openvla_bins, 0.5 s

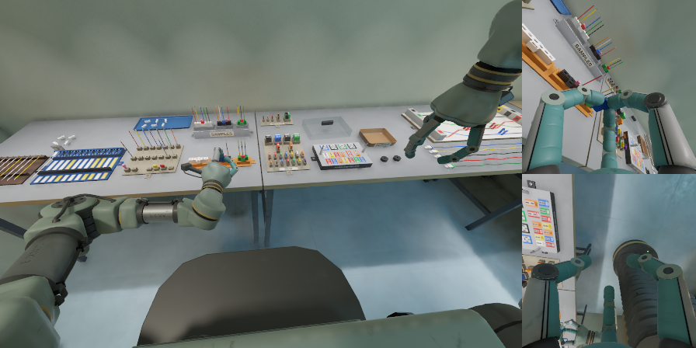R 390 -57 428, 0 67 74, -28 71 -64, 58, tips 0 -37 146, 32 19 147, -32 18 147. L -136 -64 628, 1 -67 74, -1 -74 -67, 11, tips 0 7 132, 15 -8 132, -15 -8 132. Base. Camera 570, 0 -67 -74

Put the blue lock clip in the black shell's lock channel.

128 128 128 128 128 128 104 128 128 128 128 128 128 128 128 128 115 136 129 133 120 119 0 128 128 128 128 128 128 128 128 128 128 128 128
